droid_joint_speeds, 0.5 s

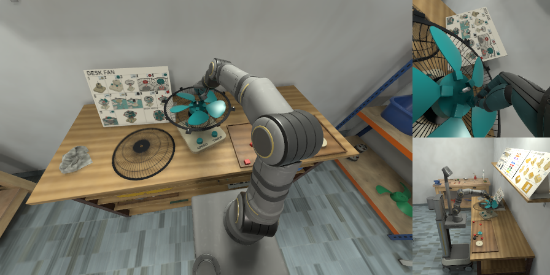R joints 16 11 24 92 12 39 -41, 551 89 203, 15 -11 -98, 80 60 6, 0, tips 9 36 103, 15 39 104, 5 37 57. Torso joints 493. Base. Head -9 53. Camera 11 147 607, 60 -9 -79, -15 -99 0

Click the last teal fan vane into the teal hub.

[0.00, -0.03, -0.01, -0.08, -0.01, 0.11, 0.03, 1.00, 0.000, 0.004, -0.001, 0.001, -0.003, -0.002, 0.000, 0.002, -0.005, 0.000, 0.000, 0.000, 0.000, 0.00, 0.00]
